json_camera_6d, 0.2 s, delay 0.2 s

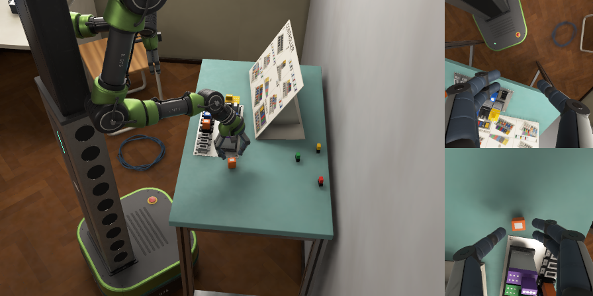R 33 17 1666, 2 78 62, -99 11 -12, 43, tips 0 -30 145, 12 30 147, -12 30 147. L -258 -318 1809, 5 72 70, -16 -68 71, 61, tips 0 39 146, 12 -39 147, -12 -39 147. Base. Camera 1303, 1 -68 -73
{"right": {"position": [0.033, 0.017, 1.666], "rotation": [0.162, 0.610, -0.776, -0.987, 0.112, -0.117], "gripper": 0.043, "thumb": [0.000, -0.030, 0.145], "index": [0.012, 0.030, 0.147], "middle": [-0.012, 0.030, 0.147]}, "left": {"position": [-0.258, -0.318, 1.809], "rotation": [-0.987, 0.144, -0.077, -0.156, -0.683, 0.713], "gripper": 0.061, "thumb": [0.000, 0.039, 0.146], "index": [0.012, -0.039, 0.147], "middle": [-0.012, -0.039, 0.147]}, "base": [0.000, 0.000, 0.000]}

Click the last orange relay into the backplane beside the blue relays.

{"right": {"position": [0.033, 0.022, 1.672], "rotation": [0.162, 0.609, -0.776, -0.987, 0.114, -0.116], "gripper": 0.044, "thumb": [0.000, -0.030, 0.145], "index": [0.012, 0.030, 0.147], "middle": [-0.012, 0.030, 0.147]}, "left": {"position": [-0.258, -0.318, 1.809], "rotation": [-0.987, 0.144, -0.077, -0.156, -0.683, 0.714], "gripper": 0.061, "thumb": [0.000, 0.039, 0.145], "index": [0.012, -0.038, 0.147], "middle": [-0.012, -0.039, 0.147]}, "base": [0.000, 0.000, 0.000]}
